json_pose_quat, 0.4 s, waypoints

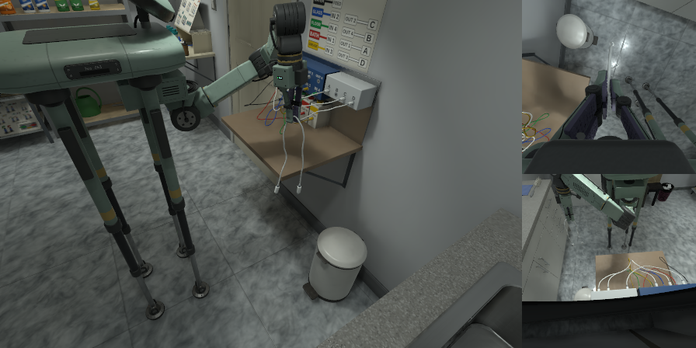R 433 -402 1139, 6 -12 -99, -96 -28 -2, 3. Base. Camera -9 -960 1495, 41 66 -63, 86 -51 2
{"arm": {"position": [0.433, -0.402, 1.139], "rotation": [0.030, 0.799, -0.597, 0.060], "gripper": 0.003}, "base": [0.000, 0.000, 0.000]}

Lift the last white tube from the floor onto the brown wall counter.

{"arm": {"position": [0.489, -0.337, 1.146], "rotation": [0.020, 0.922, -0.382, 0.057], "gripper": 0.000}}
